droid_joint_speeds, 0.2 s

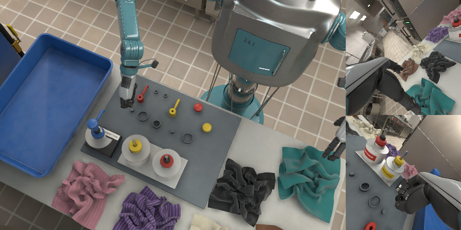R joints 70 79 -79 113 59 -50 39, 462 -376 1052, 0 0 -100, 100 9 0, 19, tips 15 30 124, 24 64 125, 6 64 125. L joints 85 80 -54 134 79 -89 52, 381 318 1243, 0 0 -100, -100 0 0, 96, tips 15 12 123, 21 -106 124, 4 -106 125. Torso joints 424. Base. Camera 868 -6 2198, -34 -16 -93, -43 90 0

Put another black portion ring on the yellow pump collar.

[0.31, -0.60, 0.17, -0.45, 0.25, -0.39, -0.23, 0.96, 0.000, 0.000, 0.000, 0.000, 0.000, 0.000, 0.000, 0.000, 0.000, -0.01, 0.01, -0.01, 0.02, -0.01, 0.01, 0.01, 0.00, 0.000, 0.000, 0.000, 0.000, 0.000, 0.000, 0.000, 0.000, 0.000, 0.006, 0.000, 0.000, 0.00]
